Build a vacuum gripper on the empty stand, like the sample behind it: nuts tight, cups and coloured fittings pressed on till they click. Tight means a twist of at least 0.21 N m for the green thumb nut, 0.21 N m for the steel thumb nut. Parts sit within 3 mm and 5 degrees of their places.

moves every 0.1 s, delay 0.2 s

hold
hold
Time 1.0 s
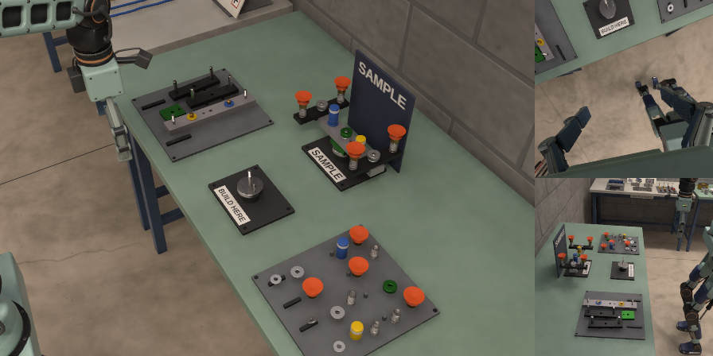C546 R421700469500600501543501410138e388602392

hold
Re504500498
hold
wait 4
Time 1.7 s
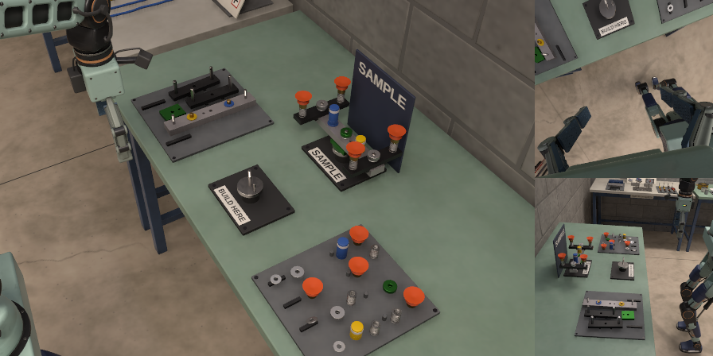C546 R421700469500600501543501410138e389602392

hold
B504504500
B510509500
B517515500
B524521501
B530526501
B534529500
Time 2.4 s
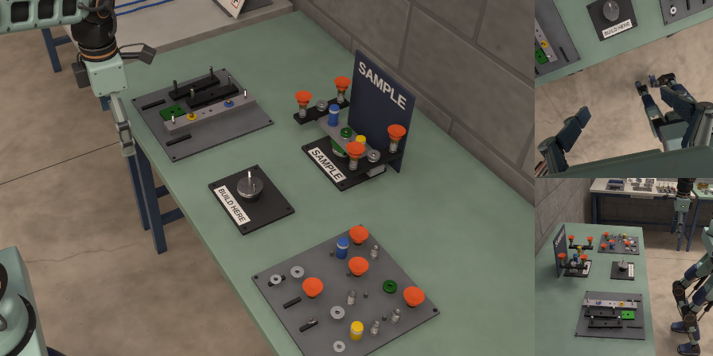C546 R424699477500600501543501410138e392602400

B536532500
B538534501
B539535501
B539534501
B537532501
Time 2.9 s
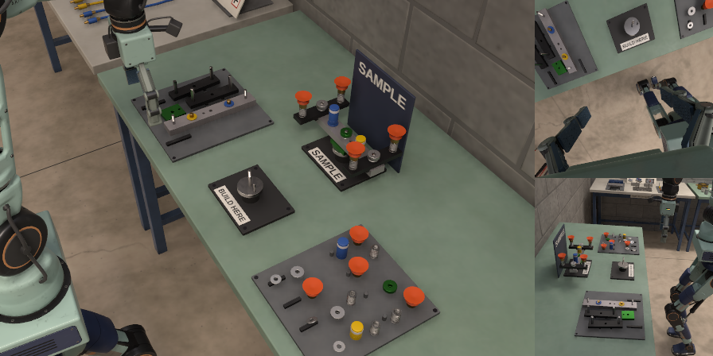C546 R435700503500600501543501410138e403602425

B535531500
B531527500
B527524500
B521519501
B515513501
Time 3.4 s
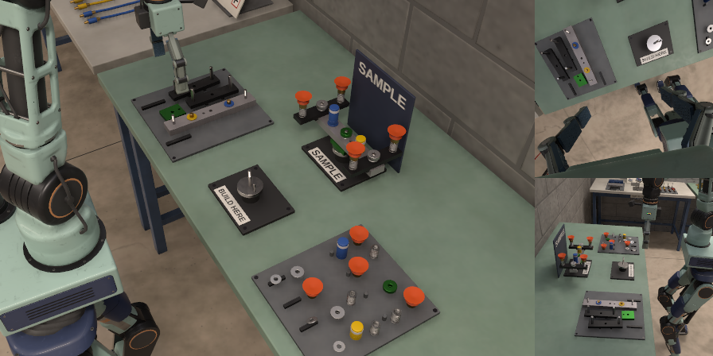C546 R444700526500600501543501410138e412602448

B508506500
hold
hold
hold
hold
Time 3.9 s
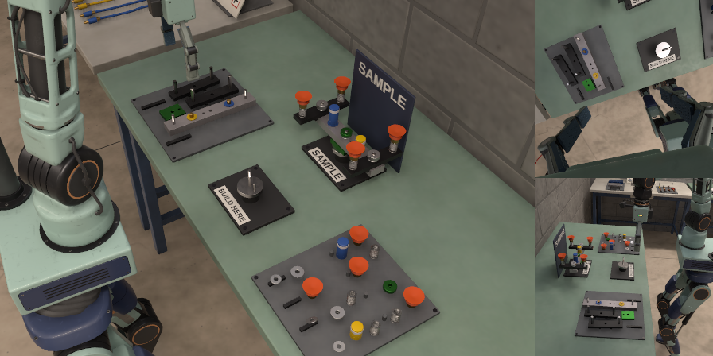C546 R447700531500600501543501410138e415602453

hold
R500494500
R499489502500498500460
R497494508500491500460
R494504515500482500460
